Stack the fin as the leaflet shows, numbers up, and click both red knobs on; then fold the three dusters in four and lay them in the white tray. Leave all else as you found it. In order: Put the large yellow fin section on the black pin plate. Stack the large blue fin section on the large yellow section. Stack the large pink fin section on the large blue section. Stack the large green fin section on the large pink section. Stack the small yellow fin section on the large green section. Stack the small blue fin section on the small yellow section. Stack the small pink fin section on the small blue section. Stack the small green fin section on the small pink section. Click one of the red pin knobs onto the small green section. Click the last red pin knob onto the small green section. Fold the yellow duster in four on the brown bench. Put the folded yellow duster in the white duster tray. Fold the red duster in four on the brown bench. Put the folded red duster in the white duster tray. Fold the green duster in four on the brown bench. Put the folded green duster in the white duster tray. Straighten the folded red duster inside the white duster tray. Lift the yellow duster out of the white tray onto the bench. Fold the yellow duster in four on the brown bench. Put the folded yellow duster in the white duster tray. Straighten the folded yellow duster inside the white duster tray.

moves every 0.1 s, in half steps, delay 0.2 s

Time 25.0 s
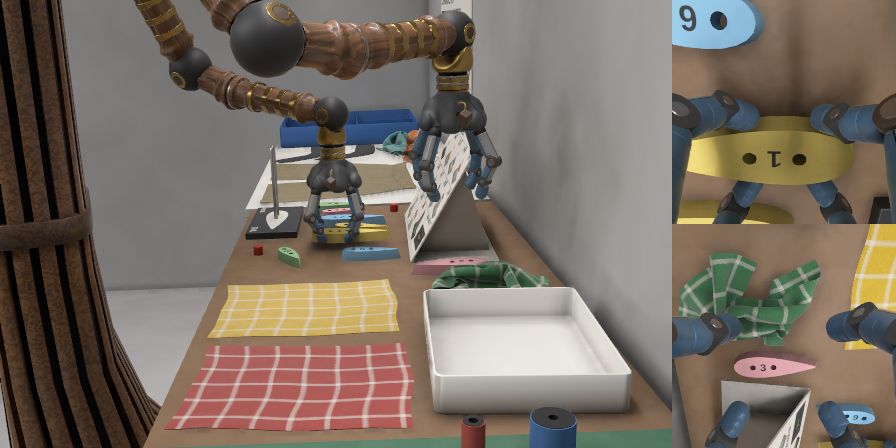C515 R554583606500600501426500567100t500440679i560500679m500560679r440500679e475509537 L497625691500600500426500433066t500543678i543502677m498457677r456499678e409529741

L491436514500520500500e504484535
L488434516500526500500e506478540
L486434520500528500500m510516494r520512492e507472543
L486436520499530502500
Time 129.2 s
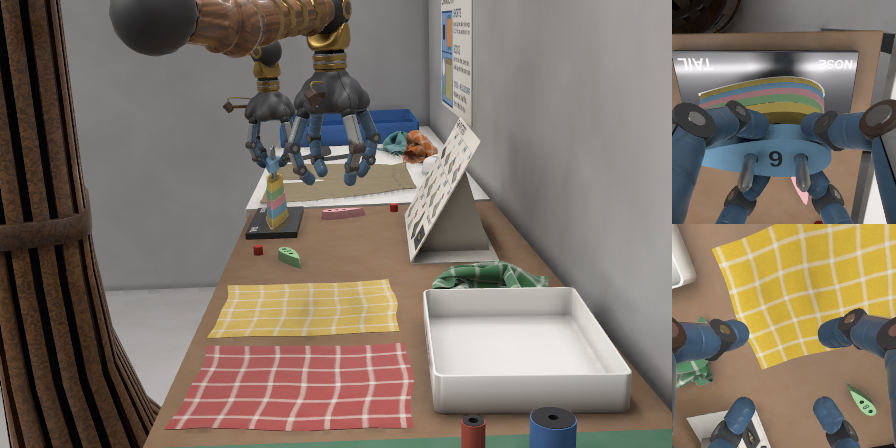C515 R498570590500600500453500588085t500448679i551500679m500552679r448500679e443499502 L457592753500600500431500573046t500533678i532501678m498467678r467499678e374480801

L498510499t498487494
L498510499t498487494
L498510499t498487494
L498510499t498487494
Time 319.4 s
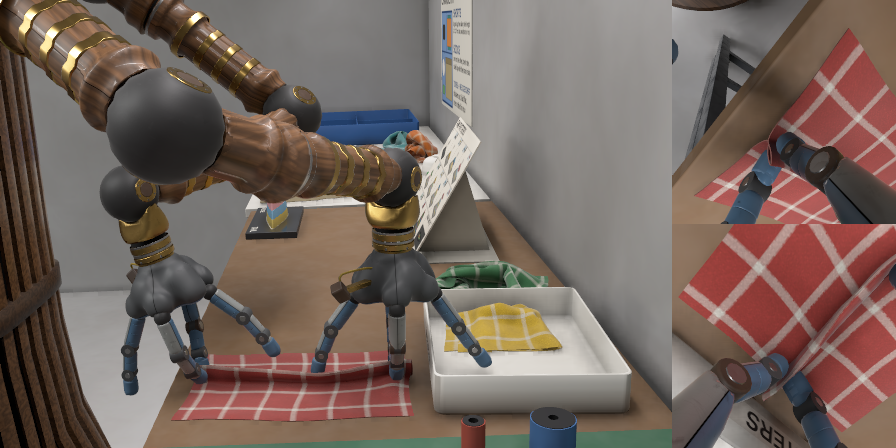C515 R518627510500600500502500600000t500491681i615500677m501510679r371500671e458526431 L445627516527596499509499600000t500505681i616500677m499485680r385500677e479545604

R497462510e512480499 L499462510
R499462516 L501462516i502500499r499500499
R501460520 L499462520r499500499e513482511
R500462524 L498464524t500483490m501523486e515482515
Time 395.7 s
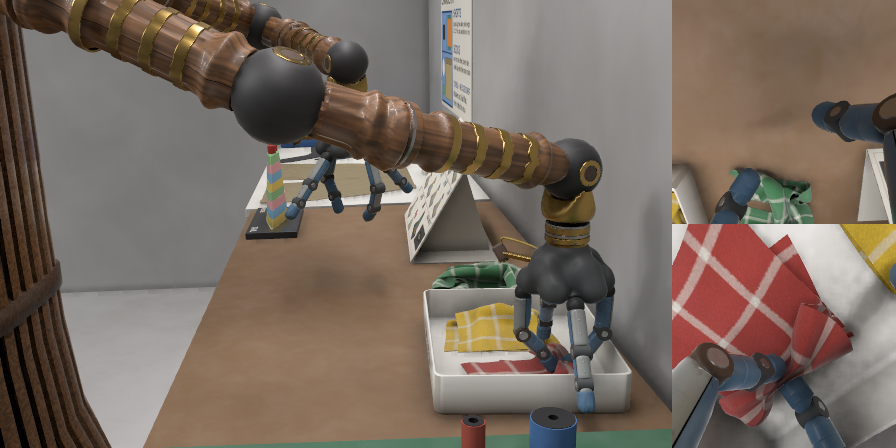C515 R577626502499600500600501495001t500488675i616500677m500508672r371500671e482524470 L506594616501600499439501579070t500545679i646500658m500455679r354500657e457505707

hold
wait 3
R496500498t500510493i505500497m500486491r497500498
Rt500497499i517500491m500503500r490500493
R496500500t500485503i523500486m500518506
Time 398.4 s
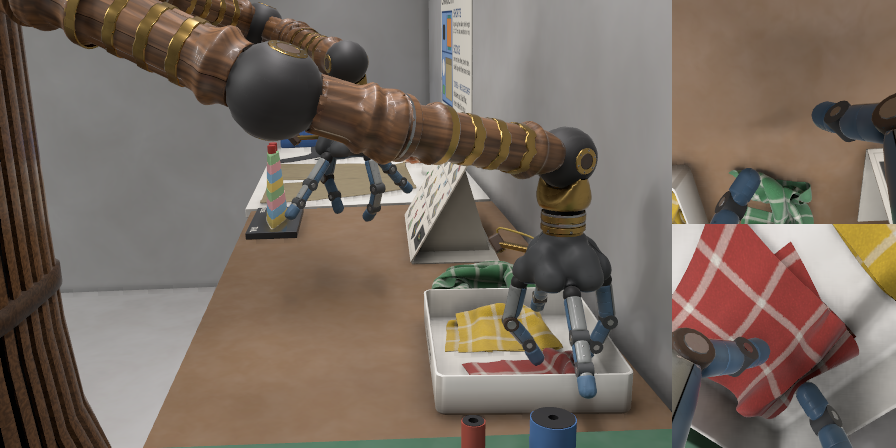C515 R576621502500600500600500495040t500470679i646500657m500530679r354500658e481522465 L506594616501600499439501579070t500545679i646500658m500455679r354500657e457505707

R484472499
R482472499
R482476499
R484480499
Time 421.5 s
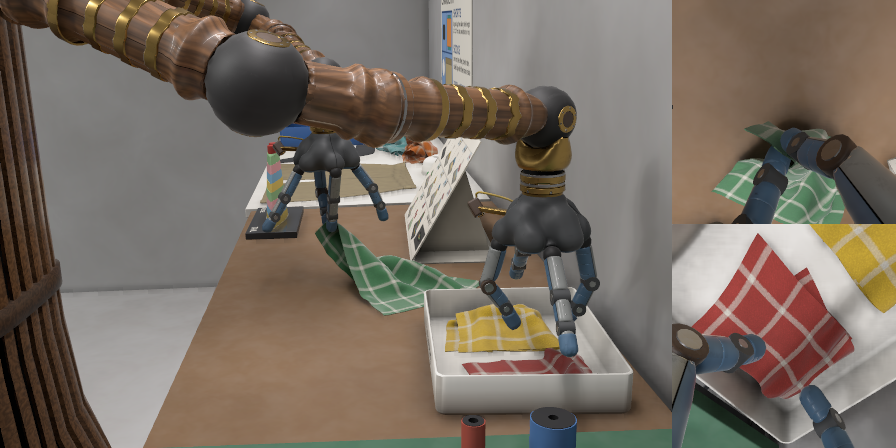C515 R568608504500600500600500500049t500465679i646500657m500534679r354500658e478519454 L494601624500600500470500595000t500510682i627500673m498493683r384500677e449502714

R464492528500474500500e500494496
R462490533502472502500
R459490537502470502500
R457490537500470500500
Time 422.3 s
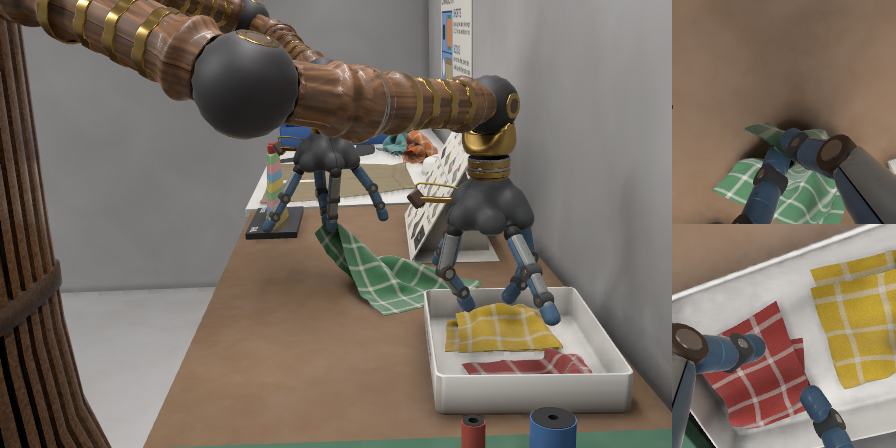C515 R552605519500600500591500541050t500465679i646500657m500534679r354500658e475519449 L494601624500600500470500595000t500510681i627500673m498493683r384500677e449502713

R466498536502470500500e507498511
R470502536500470502500
R472504536500470502500
R472504536502468500500
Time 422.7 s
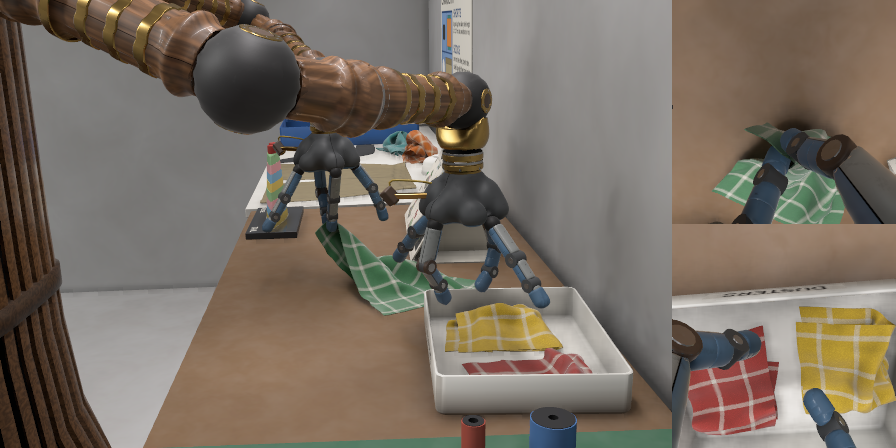C515 R545604527500600500578500562059t500460679i646500657m500539679r354500658e476518449 L494601624500600500470500595000t500510681i627500673m498493683r384500677e449502713

R472504536502468500500
R472504536500470500500
R474504534500470500500
R474504534500468500500e513494521
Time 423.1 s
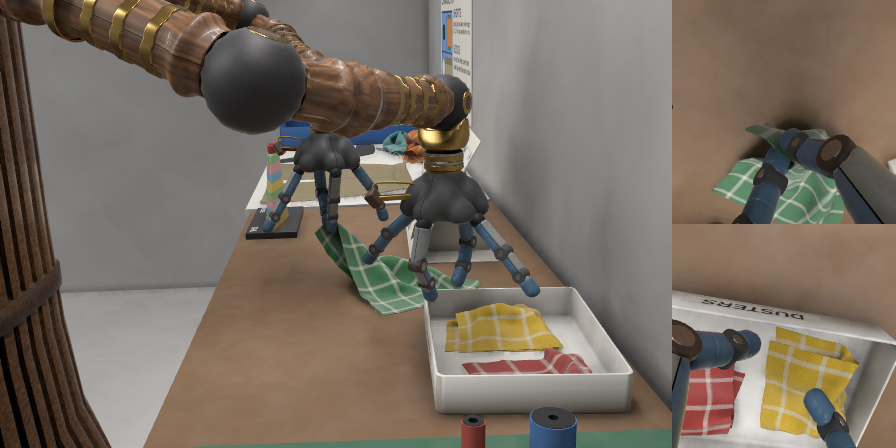C515 R539606536500600500561500579059t500460679i646500657m500539679r354500658e477518452 L494601624500600500470500595000t500510681i627500673m498492683r384500677e449502713

R474504536500468500500e514492523
R474504536500470500500e512498523
R472504534500470500500e510500523
R472504536502470500500e510500523
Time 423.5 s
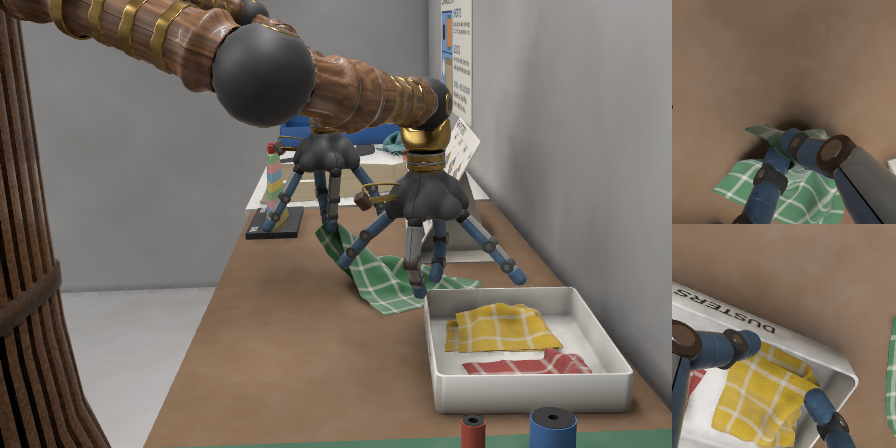C515 R533607544500600499539501592059t500460679i646500657m500539679r354500658e480517456 L494601624500600500470500595000t500509681i627500673m498492683r384500677e449502713

R474504534502470500500
R474504534500468500500
R472504536500468500500
R472504536500470500500
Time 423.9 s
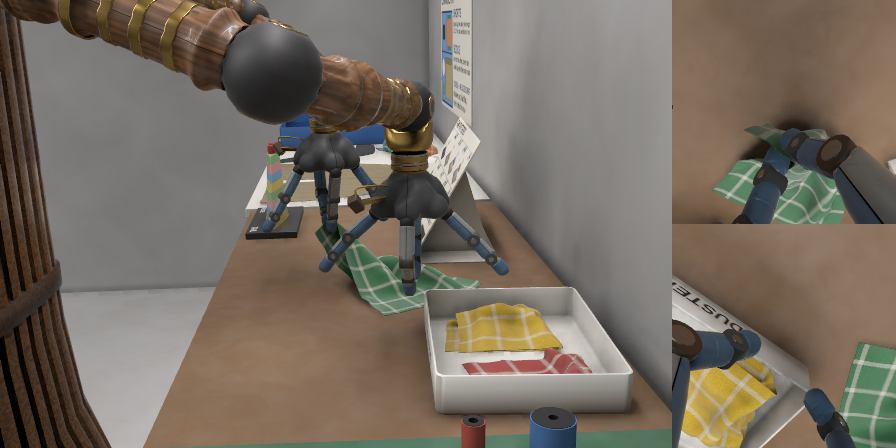C515 R528608553500600500516500599059t500460679i646500657m500539679r354500658e482517460 L494601624500600500470500595000t500509681i627500673m498492683r384500677e449502713

R474504536500470500500
R475508536500470500500
R477514543500474500500e511502539
R481522547502476500500e511504545
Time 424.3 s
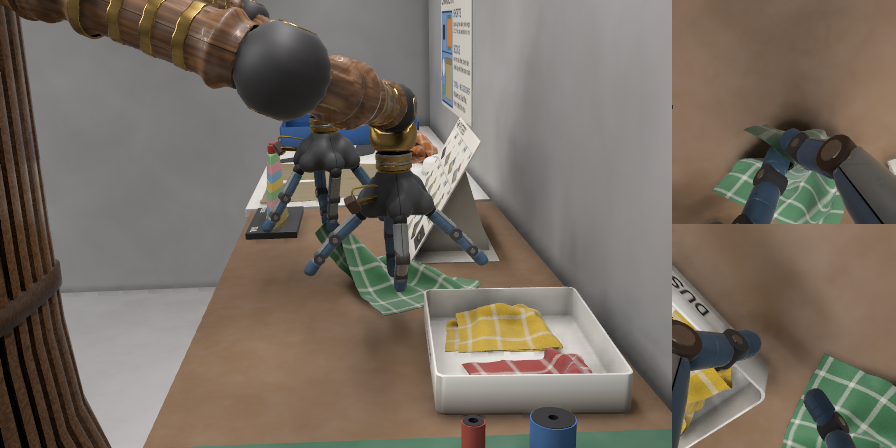C515 R522610561500600499492501600059t500460679i646500657m500539679r354500658e484517466 L494601624500600500470500595000t500509681i627500673m497492683r384500677e449502713

R484528553502478500500
R486532555500482500500
R486534555500484500500
R489532551500484500500
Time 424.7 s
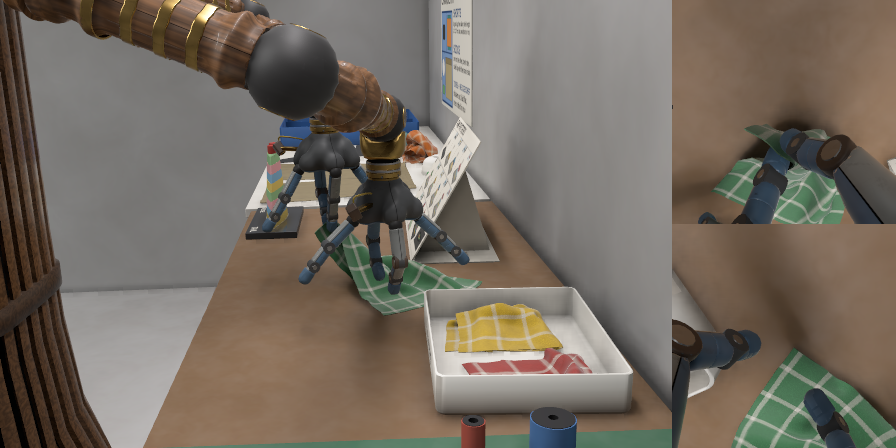C515 R519616573500600500474500596059t500460679i646500657m500539679r354500658e486518476 L494601624500600500470500595000t500509681i627500673m497492683r384500677e449502713

R491530543502486498500
R494528536502492498500e501510544
R494526526500496498500
R497520518
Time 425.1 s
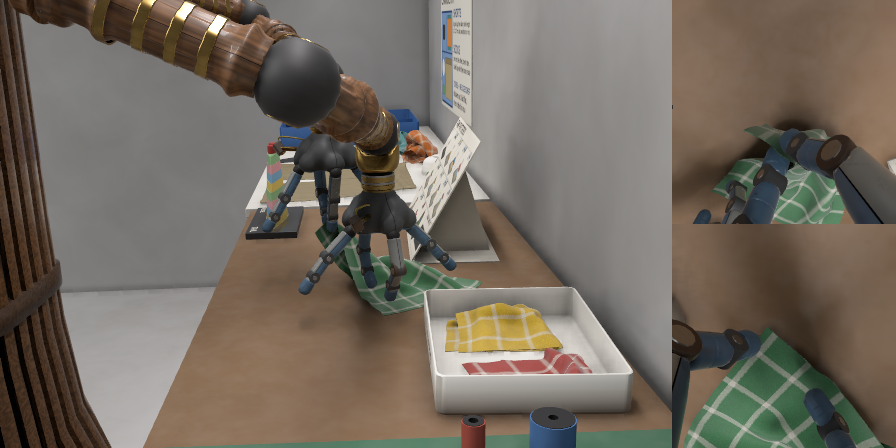C515 R517623584499600499463500593059t500460679i646500657m500539679r354500658e487522488 L494601624500600500470500595000t500509681i627500673m497492683r384500677e449502713

R497514512
R498506506502500500500
R498502502
hold
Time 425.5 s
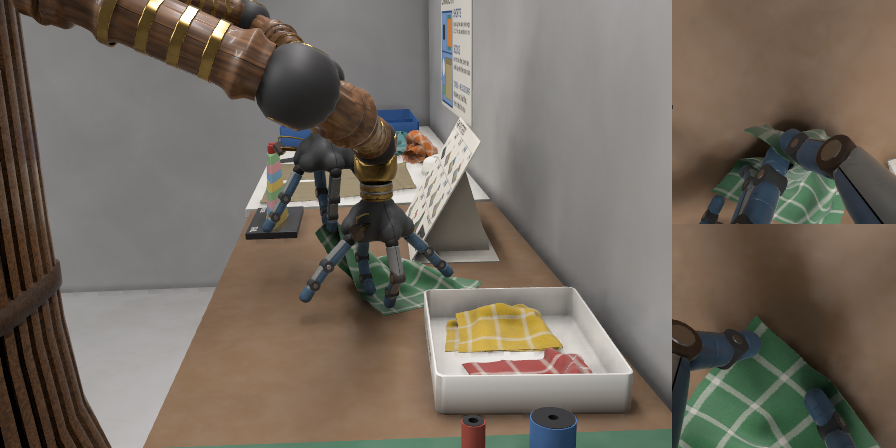C515 R517628588500600499462501592059t500460679i646500657m500539679r354500658e487523494 L494601624500600500470500595000t500509681i627500673m497492683r384500677e449502713

hold
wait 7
R500500498
R500504498500500498500
R500506498
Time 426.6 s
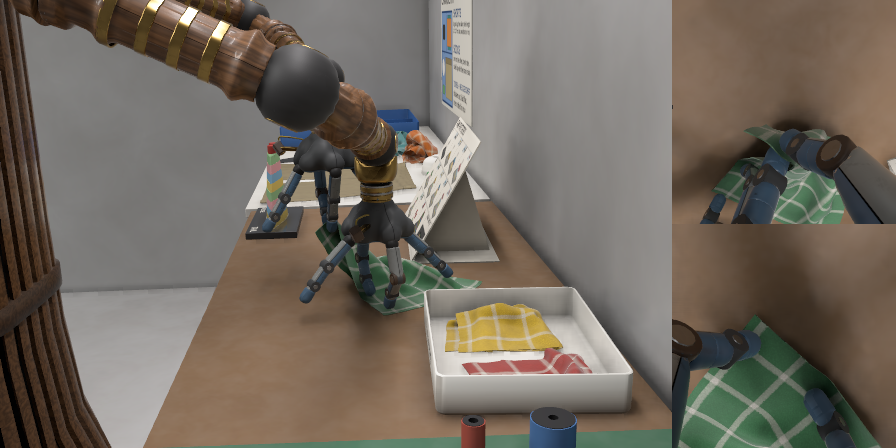C515 R517628588500600500462500592059t500460679i646500657m500539679r354500658e486524494 L494601624500600500470500595000t500509681i627500673m497491683r384500677e449502713

R500506498
R500506498
R498506498
hold
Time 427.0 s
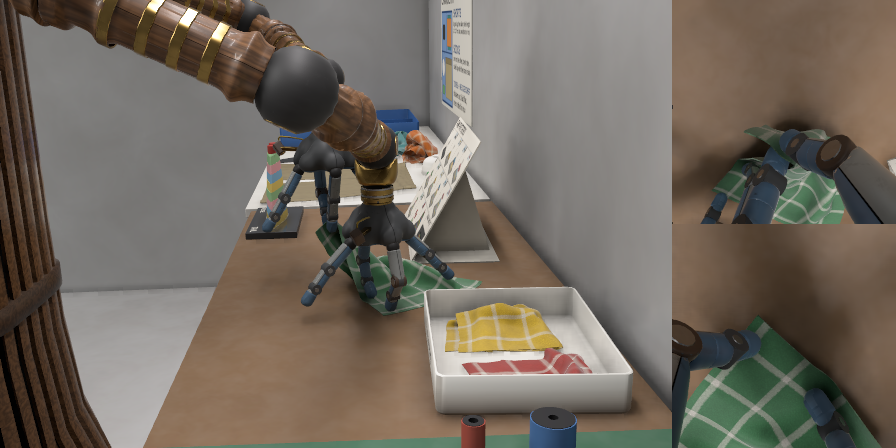C515 R517630588500600500462500592059t500460679i646500657m500539679r354500658e486525495 L494601624500600500470500595000t500509681i627500673m497491683r384500677e449502713

Rm500501500
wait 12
Rm499501500
hold
hold
hold
hold
hold
Rm500501501
hold
hold
hold
hold
hold
Rt500499501
hold
hold
hold
Rt500499500
hold
hold
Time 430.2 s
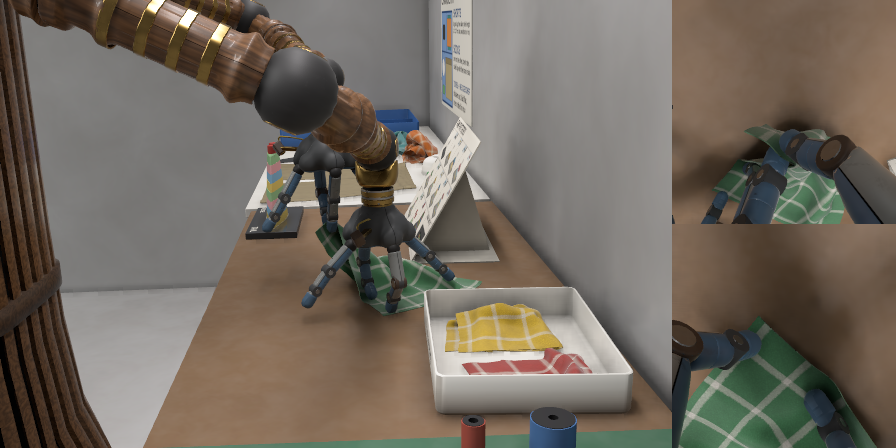C515 R517630588500600500462500592060t500460679i646500657m500540679r354500658e486525495 L494601624500600500470500595000t500508681i627500673m497491683r384500677e449502713

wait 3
R496502498t500503500m500498500
Rt500505500m500495500
Rt500505500
R498502498t500505500m500495500
Rt500505500m500495500
Rt500505500m500495500
Rt500505500m500495500
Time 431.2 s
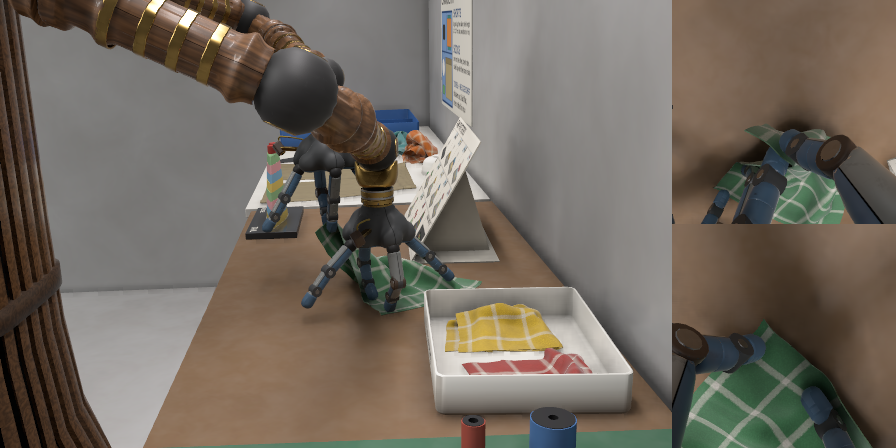C515 R517630588500600500462500592050t500466679i646500657m500535679r354500658e486525495 L494601624500600500470500595000t500508681i627500673m497491683r384500677e449502713

Rt500505500m500495500
Rt500504500m500495500
Rt500504500m500495500
Rt500504500m500495500
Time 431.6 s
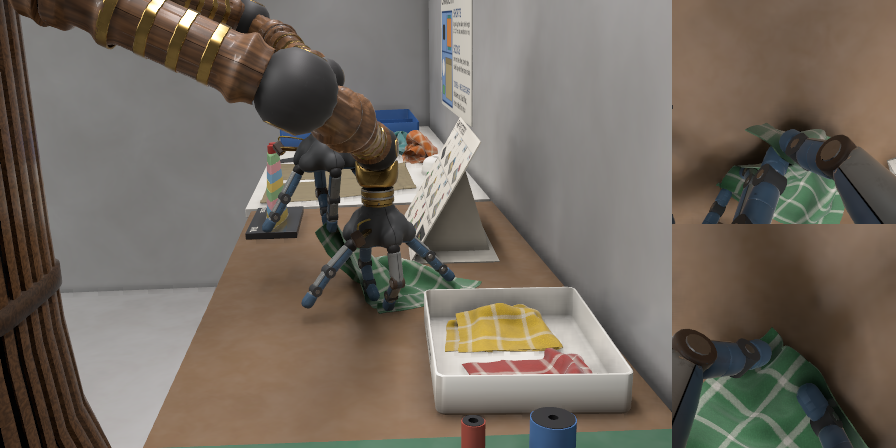C515 R517630588500600500462500592037t500472679i646500657m500530679r354500658e486525495 L494601624500600500470500595000t500508681i627500673m497491683r384500677e449502713

Rt500504500m500495500
Rt500504500m500495500
Rt500504500m500495500
Rt500504500m500495500
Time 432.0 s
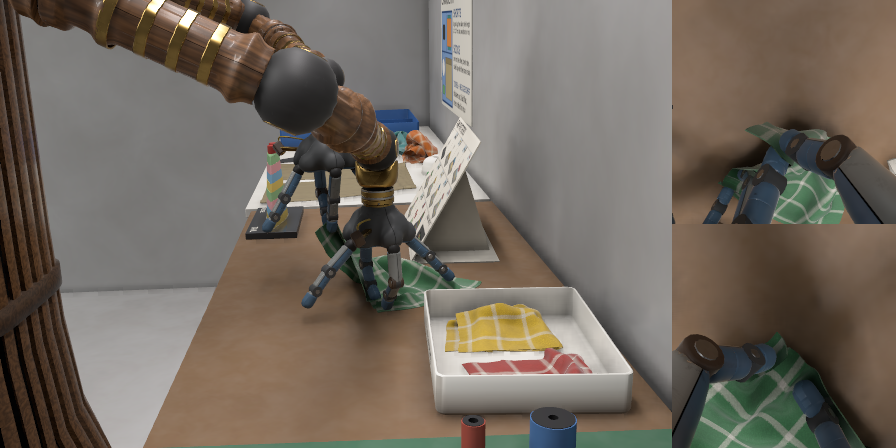C515 R517630588500600500462500592027t500478678i646500657m500524679r354500658e486525495 L494601624500600500470500595000t500508681i627500673m497491683r384500677e449502713

Rt500504500m500495500
Rt500504501m500495500
Rt500504501m500494500
Rt500505500m500494500
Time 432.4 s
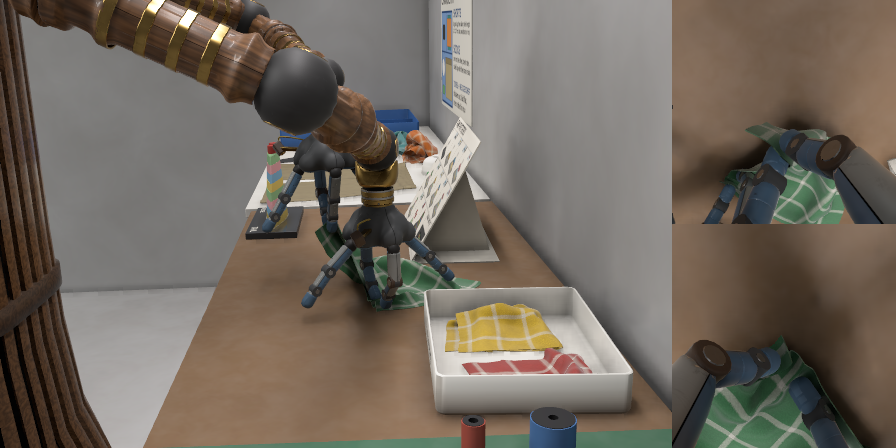C515 R517630589500600500462500592017t500483678i646500657m500519679r354500658e486525495 L494602624500600500470500595000t500508681i627500673m497491683r384500677e449502713

Rt500506499m500494499
Rt500506500m500498499
Rt500505500
Rt500505500
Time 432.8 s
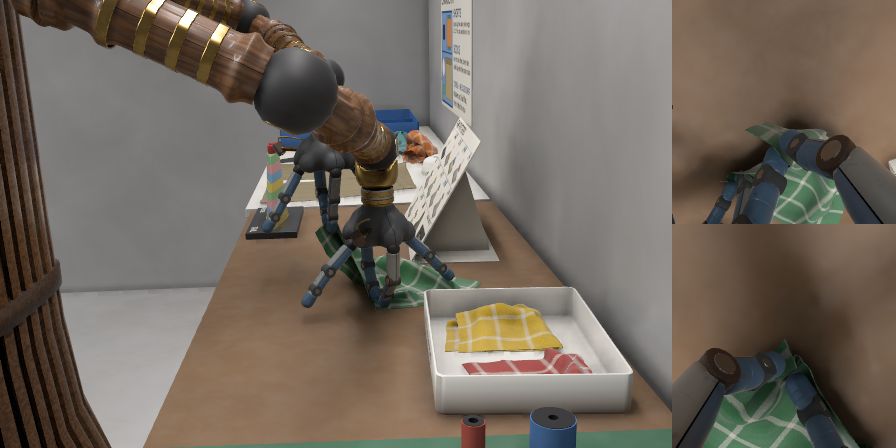C515 R517630589500600500462500592006t500489679i646500657m500514680r354500658e486525495 L494602624500600500470500595000t500508681i627500673m497491683r384500677e449502713

Rt500506501
Rt500508499i500500501m500493497r501500500
Rt500514490i497500503m500478488r505500504
Rt500522482i493500506m500465477r508500506
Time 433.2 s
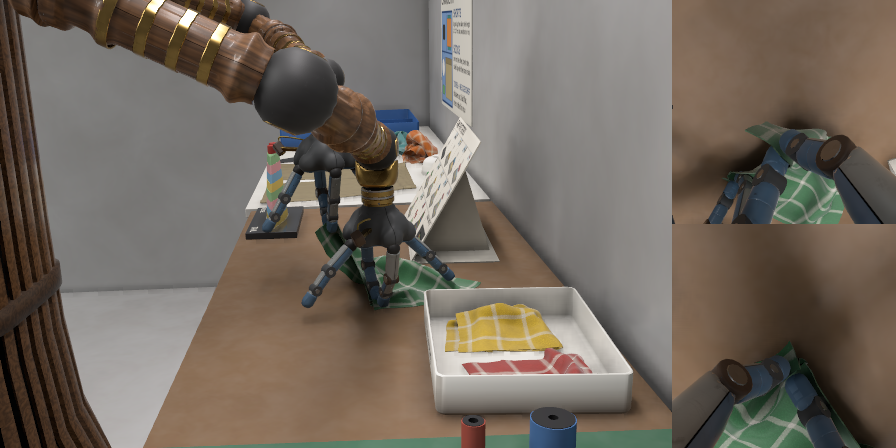C515 R517630588500600500462500592002t500494680i646500657m500516680r354500658e486525495 L494602624500600500470500595000t500508681i627500673m497491683r384500677e449502713

Rt500524480i493500506m500462473r508500506
Rt500525481i492500506m500464474r508500506
Ri492500506m500465475r508500506
Rt500526482i492500506r508500505
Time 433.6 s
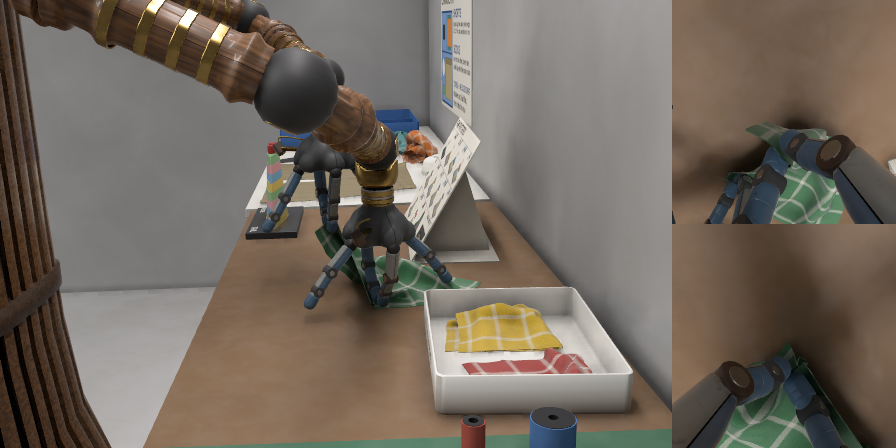C515 R517630589500600500462500592000t500494680i641500662m500513679r361500663e486525495 L494602624500600500470500595000t500508681i627500673m497491683r384500677e449502713

Ri492500505r508500505
Ri492500505r508500505
Ri492500505r508500504
Ri492500505r508500504
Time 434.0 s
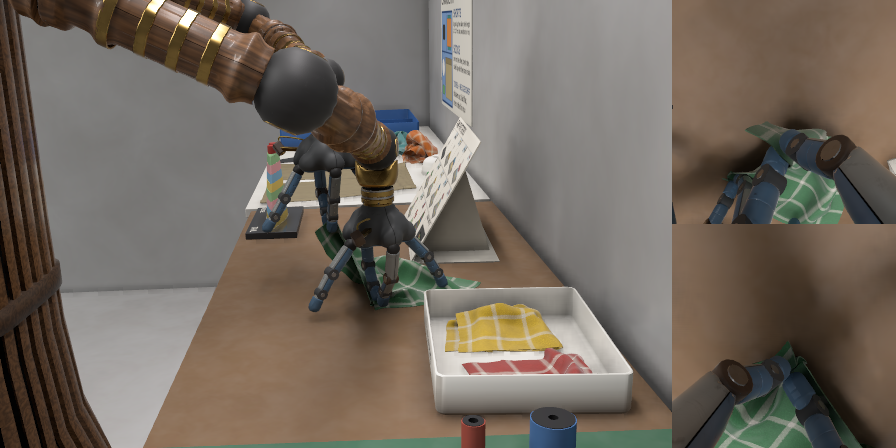C515 R517630589500600500462500592000t500494679i631500669m500512678r371500669e486525495 L494602624500600500470500595000t500508681i627500673m497491683r384500677e449502713

Ri492500504r507500504
hold
Ri496500502r505500503
Ri496500502
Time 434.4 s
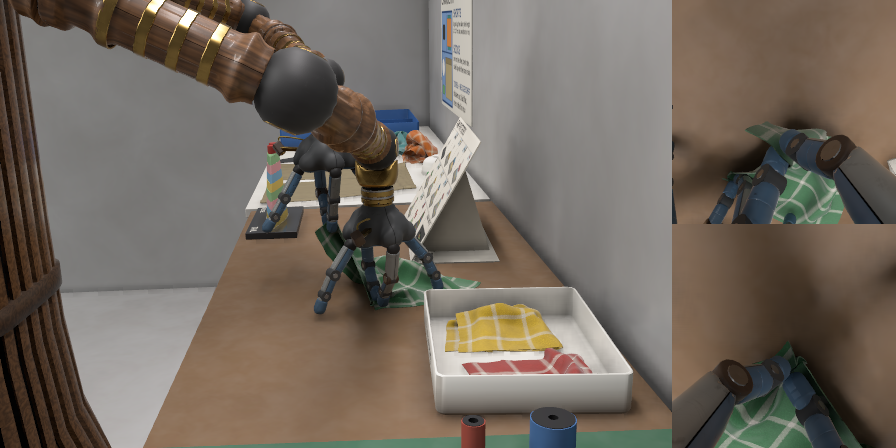C515 R517630589500600500462500592000t500494679i622500675m500512678r380500674e486525495 L494602624500600500470500595000t500508681i627500673m497491683r384500677e449502713

Ri497500501
hold
hold
R498500496
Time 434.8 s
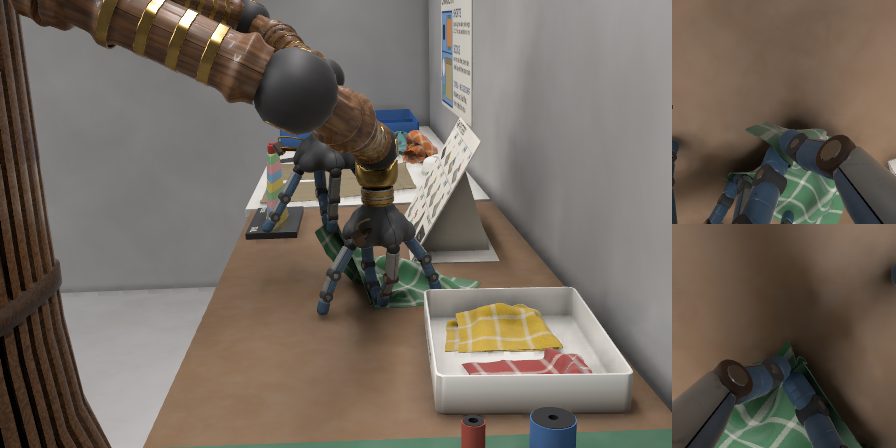C515 R517630589500600500462500592000t500494679i615500677m500512678r384500677e486525495 L494602624500600500470500595000t500508681i627500673m497491683r384500677e449502713

R498496496
R498492496
R498486498
R498484498
R498484498
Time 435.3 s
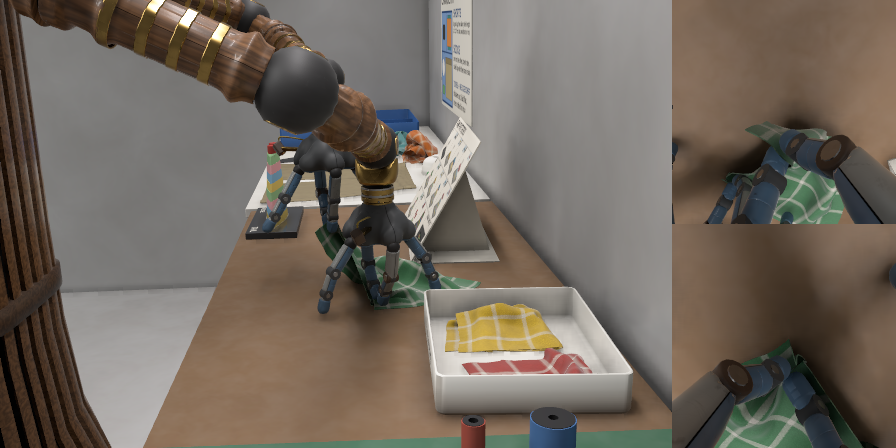C515 R517629588500600500462500592000t500494680i616500677m500512678r385500677e486525494 L494602624500600500470500595000t500508681i627500673m497491683r384500677e449502713

R498484498
R498486498
hold
hold
